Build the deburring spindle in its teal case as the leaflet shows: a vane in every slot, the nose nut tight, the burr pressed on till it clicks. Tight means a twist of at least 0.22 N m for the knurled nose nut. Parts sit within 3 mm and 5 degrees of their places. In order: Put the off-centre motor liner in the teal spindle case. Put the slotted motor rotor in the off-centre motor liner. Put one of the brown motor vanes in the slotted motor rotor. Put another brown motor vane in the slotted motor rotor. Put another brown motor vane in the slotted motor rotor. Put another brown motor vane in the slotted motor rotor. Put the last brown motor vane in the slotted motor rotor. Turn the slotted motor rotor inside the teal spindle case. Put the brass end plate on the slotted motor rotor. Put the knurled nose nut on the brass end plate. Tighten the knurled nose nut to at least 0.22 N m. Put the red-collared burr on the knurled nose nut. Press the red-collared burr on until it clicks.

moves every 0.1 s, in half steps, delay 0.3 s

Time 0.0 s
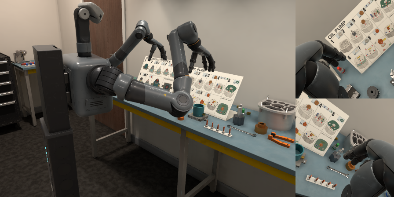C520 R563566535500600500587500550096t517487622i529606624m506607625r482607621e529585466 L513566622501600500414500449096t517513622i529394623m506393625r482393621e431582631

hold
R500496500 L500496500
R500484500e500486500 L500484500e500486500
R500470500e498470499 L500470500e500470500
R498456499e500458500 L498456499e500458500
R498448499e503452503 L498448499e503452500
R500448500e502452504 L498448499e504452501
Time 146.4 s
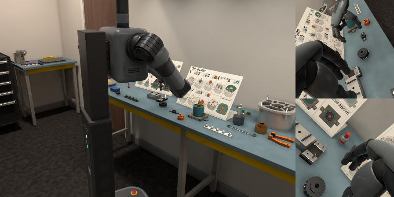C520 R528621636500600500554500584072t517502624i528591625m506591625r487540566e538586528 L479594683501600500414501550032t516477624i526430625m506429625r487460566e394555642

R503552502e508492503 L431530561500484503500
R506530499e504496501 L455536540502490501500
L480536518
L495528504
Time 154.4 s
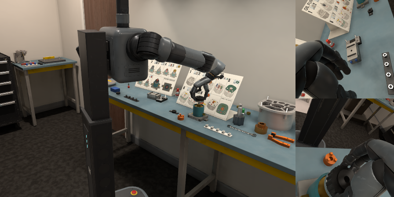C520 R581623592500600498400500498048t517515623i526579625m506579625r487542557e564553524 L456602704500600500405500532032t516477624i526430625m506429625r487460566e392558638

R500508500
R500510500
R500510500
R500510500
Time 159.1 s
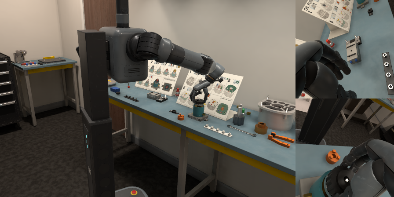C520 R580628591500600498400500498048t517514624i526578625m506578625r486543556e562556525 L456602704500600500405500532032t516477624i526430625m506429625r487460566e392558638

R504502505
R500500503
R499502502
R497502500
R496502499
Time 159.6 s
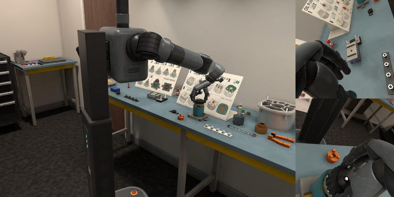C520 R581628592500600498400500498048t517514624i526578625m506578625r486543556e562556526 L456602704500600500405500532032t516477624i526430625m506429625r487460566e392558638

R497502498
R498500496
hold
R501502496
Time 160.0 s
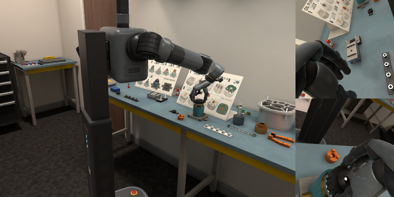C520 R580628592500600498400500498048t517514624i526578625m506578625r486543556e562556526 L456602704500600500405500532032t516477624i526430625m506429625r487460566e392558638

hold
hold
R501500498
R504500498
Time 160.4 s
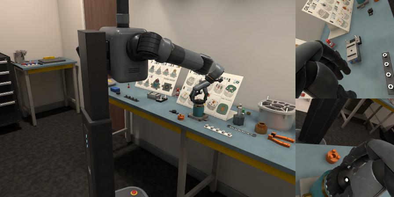C520 R580629592500600498400500498048t517514624i526578625m506578625r486543556e562556525 L456602704500600500405500532032t516477624i526430625m506429625r487460566e392558638

R504502498
R504502501
R503502502
hold
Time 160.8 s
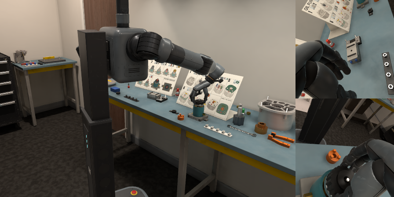C520 R580629591500600498400500498048t517514624i526578625m506578625r486543556e562556525 L456602704500600500405500532032t516477624i526430625m506429625r487460566e392558638

R502502501
hold
R498500499
R498500499
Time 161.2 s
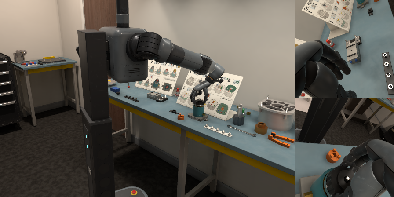C520 R581629592500600498400500498048t517514624i526578625m506578625r486543556e562556526 L456602704500600500405500532032t516477624i526430625m506429625r487460566e392558638

hold
Rt503528494
hold
hold
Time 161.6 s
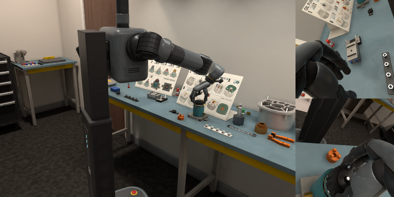C520 R581630592500600498400500498048t517514624i526578625m506578625r486543556e562557526 L456602704500600500405500532032t516477624i526430625m506429625r487460566e392558638

R500502500
R498508499
R498512499
R498510499
R500498500
hold
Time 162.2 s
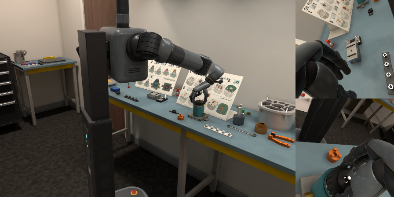C520 R580631592500600498400500498048t517514624i526578625m506578625r486543556e561557526 L456602704500600500405500532032t516477624i526430625m506429625r487460566e392558638

R500500500
hold
hold
hold
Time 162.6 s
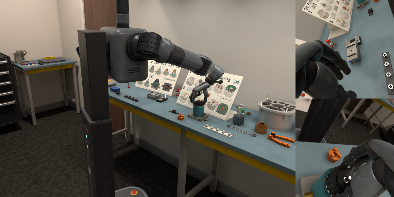C520 R580631592500600498400500498048t517514624i526578625m506578625r486543556e561557526 L456602704500600500405500532032t516477624i526430625m506429625r487460566e392558638

R500504500500506500500
R500506500500512500500
R501508498501518498500
R501508498501520498500
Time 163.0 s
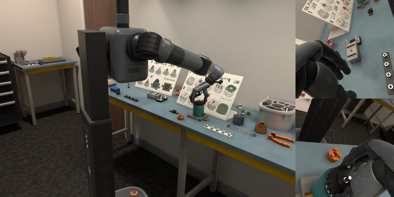C520 R580631592500600498400500498048t517514624i526578625m506578625r486543556e561557526 L456602704500600500405500532032t516477624i526430625m506429625r487460566e392558638

R500504500500514500500
R500500500
hold
hold
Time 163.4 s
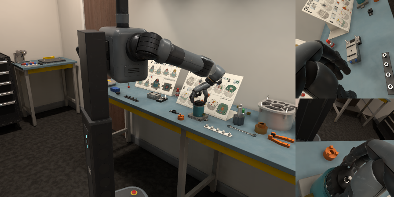C520 R580631592501600498401501511048t517514624i526578625m506578625r486543556e562558522 L456602704500600500405500532032t516477624i526430625m506429625r487460566e392558638

hold
R500498500
R500494500
R500492500
R500492500
R498498499
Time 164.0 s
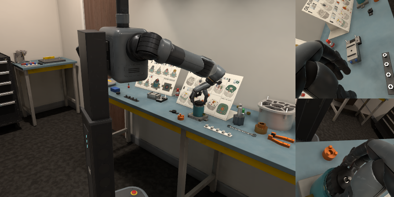C520 R580631592500600498401500512048t517514624i526578625m506578625r486543556e563558521 L456602704500600500405500532032t516477624i526430625m506429625r487460566e392558638

hold
hold
R500498500t504528494i499487498
hold
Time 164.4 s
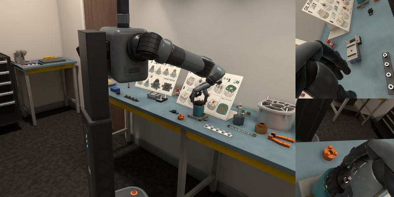C520 R580631592500600498401500512048t517514624i526578625m506578625r486543556e563558521 L456602704500600500405500532032t516477624i526430625m506429625r487460566e392558638

hold
R500498500503546500500
R500498497504592498500t504526494i499488498m499487496
R498498496503608500500t502526495e513516370
R498498496502608501500t502525496i499489499m499488497
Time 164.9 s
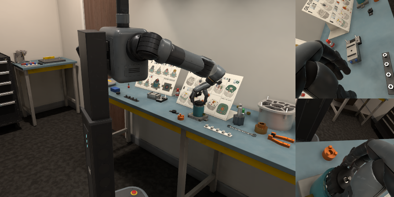C520 R580631592500600498401501515048t518514624i526578625m506578625r486543556e563558521 L456602705500600500405500532032t516477624i526430625m506429625r487460566e392558638

R497498498502606501500t502524496
R497500498500600500500m499488497
R496500499500594500500t503523496e476528432
R496498499503592500500
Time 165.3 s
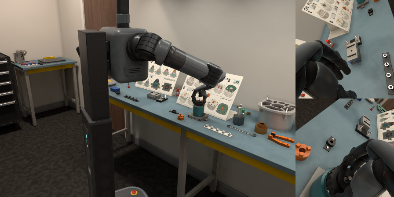C520 R581631592500600499441501581048t517514624i526579625m506578625r486543556e566562498 L456602704500600500405500532032t516477624i526430625m506429625r487460566e392558638

R496498499503594500500
R494498501500598500500
R493496503500604500500
R493496503501608498500
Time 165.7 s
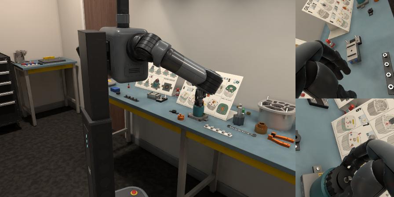C520 R581631592500600500508501600048t517514624i526579625m506578625r486543556e561567483 L456602704500600500405500532032t516477624i526430625m506429625r487460566e392559638

R496496502500610497500
R496496502498610499500
R497496505498612499500
R497496505498612499500
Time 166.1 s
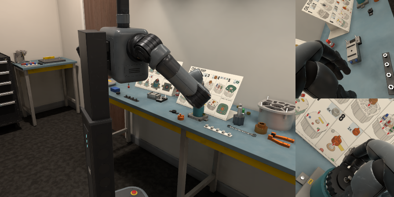C520 R581631591499600500575500566048t517514624i526579625m506579625r486543556e551582484 L456602704500600500405500532032t516477624i526430625m506429625r487460566e392558638

R497496505498598499500t502515498i500493499m500492498e465514600
R497496505498556499500t501504500i500499500m500498500
Rt501499500i500501500m500501500
R498496503499504502500t501498500i500501500m500501500
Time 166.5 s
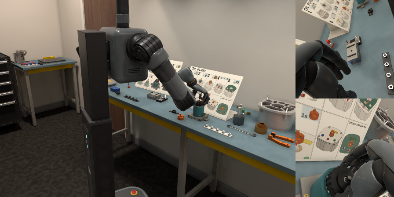C520 R581631591500600501600500491048t517514624i526579625m506578625r486543556e540593502 L456602704500600501405500532032t516477624i526430625m506429625r487460566e392558638

Rt501498500i500502500m500501500
Rt500498500i500502500m500501500
Rt500494500i501506500m500506500r500499502
Rt500492500i501508500m500510499r500499505
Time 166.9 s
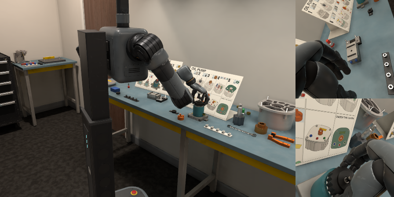C520 R581631592500600500597501474052t517512624i527581625m506581625r486543556e538593510 L456602704500600500405500532032t516477624i526430625m506429625r487460566e392558638

Rt500494500i501506500m500508499r500499505
R501500498500498500500m500503500r500499505
R502500497501466498500m500499500r500499505
R503500495500420497500r500499504
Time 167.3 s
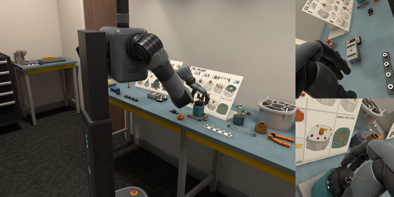C520 R580631592499600500597501475066t517506624i527588625m506589625r487542560e538593510 L456602704500600500405500532032t516477624i526430625m506429625r487460566e392558638

R503500492500392497500r500499503e544476392
R499500494500386500500e547460394
R498500496502384501500t500501500
R498498499502384501500
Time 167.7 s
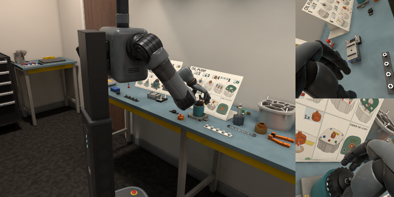C520 R581631592501600500599499513069t517504624i527589625m506590625r487541565e540593502 L456602705500600500405500532032t516477624i526430625m506429625r487460566e392558638

R498498499502388501500
R501498498502394501500
R502498497502400501500
R504498498502408501500
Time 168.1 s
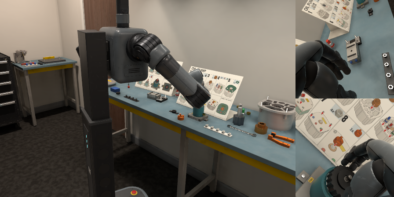C520 R581631591501600499556500583068t517504624i527589625m506590625r487540566e551582483 L456602704500600500405500532032t516477624i526430625m506429625r487460566e392558638

R504498498502412501500
R503496500499408502500
R500496503500402503500
R500496503500396503500t500504500i500497500m500496500
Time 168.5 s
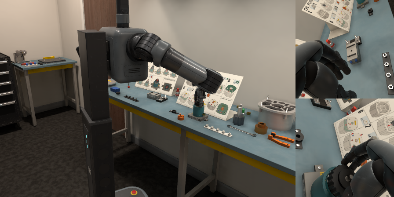C520 R581631591501600500488500599068t517505624i527589625m506590625r487540566e562566482 L456602704500600500405500532032t516477624i526430625m506429625r487460566e392558638

R500498503500390500500
R500496503500384500500t500504500m500495500
R499498502499384502500t500504500i500497500m500495500
R497496500499410502500m500495500
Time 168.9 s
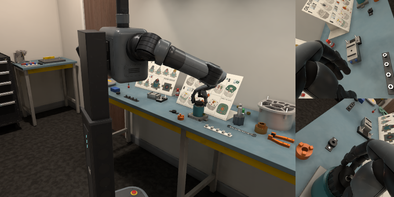C520 R581631591500600500424500565065t517506624i527588625m506588625r487540566e566562497 L456602704500600501405500532032t516477624i526430625m506429625r487460566e392558638

R498496499497454500500t500504500i500497500m500495500
Rt500504500i500497500m500495500
Ri500497500m500495500
R501500498t500499500i500496500m500500499
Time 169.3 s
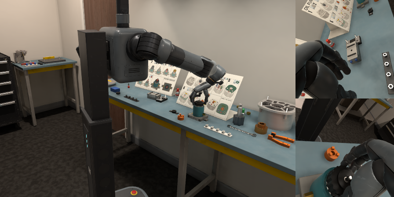C520 R581630592499600501400499500056t517511624i527584625m506582625r487540566e562559522 L456602705500600500405500532032t516477624i526430625m506429625r487460566e392558638

Ri500495500
R500500500500522500500i500495500
R500500500500562500500t500503500i500498500m500498500e520506429
R501500498500592500500t501512499i500495499m500495500r500500498
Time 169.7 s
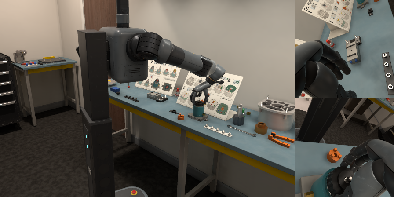C520 R581630591499600500400499498052t517512624i527581625m506580625r487540566e562558525 L456602704500600500405500532032t516477624i526430625m506429625r487460566e392558638

R502502497502602501500t501520497i499491498m500491498r500500497
R501502498502604501500t502520497i499489498m500490498
R500502500502604501500t502520496i499487498m500488497r500500497e499504392
R501502498501600498500r500500497
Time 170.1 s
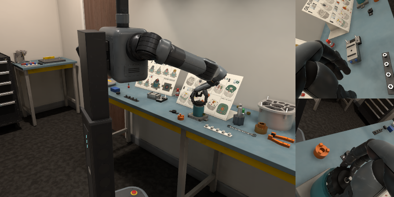C520 R581631591500600499410500544049t516514624i527579625m506579624r487540565e565560512 L456602704500600500405500532032t516477624i526430625m506429625r487460566e392558638

R501502498500594500500m500488498e485512424
R501502498502590501500r500500497e472538439
R501500498503590500500
R501500498503590500500
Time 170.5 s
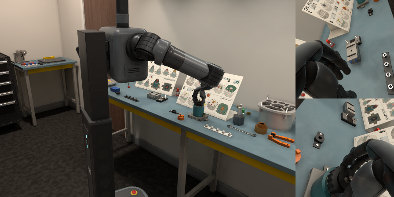C520 R581631591501600499464501593047t517516623i527579625m506579624r487540561e565561490 L456602704500600500405500532032t516477624i526430625m506429625r487460566e392558638

R502500501503594500500r500501498
R502500501500600500500
R503500500500604500500
R503500500500604500500r500501499
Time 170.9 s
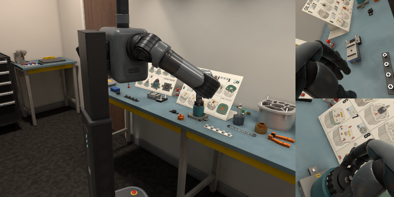C520 R581631591500600500528500596047t517515623i526579624m506579624r487540559e559571481 L456602704500600500405500532032t516477624i526430625m506429625r487460566e392558638

R504500498498604499500
R504500498498604499500
R504500498498604499500
R502500497498598499500t500518498i499491499m500492498r500501500e466516594
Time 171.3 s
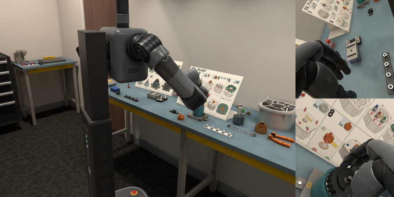C520 R581631592499600501586500550047t517515623i526578624m506578624r487542557e548586487 L456602704500600500405500532032t516477624i526430625m506429625r487460566e392558638

R501500498498564499500t500507500i500497500m500497500
R501500498500526500500t500501500i500501500m500501500r500499500
Rt501500500i500502500m500502500r500499500
Rt501499500i500503500m500502500
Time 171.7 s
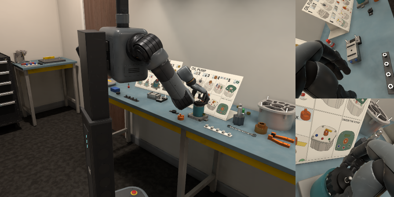C520 R581631592500600500598500480048t517514623i526578625m506577624r486542557e539594506 L456602705500600500405500532032t516477624i526430625m506429625r487460566e392558638

Rt500499500i500503500m500503500
Rt500496500i500505500m500505500r500500501
Rt499492500i501508500m500509500r500499505
Rr500499505
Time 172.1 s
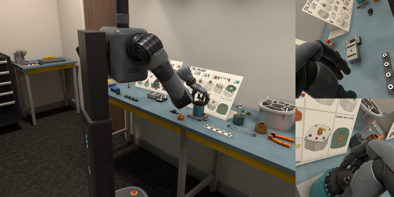C520 R581631591500600500597500475053t518511624i527581625m506580624r487542557e537594509 L456602704500600500405500532032t516477624i526430625m506429625r487460566e392558638

Rt500497500r500499506
R498500499500494500500r500500505
R500500500500456500500t500501500r500500504
R501500498500414500500
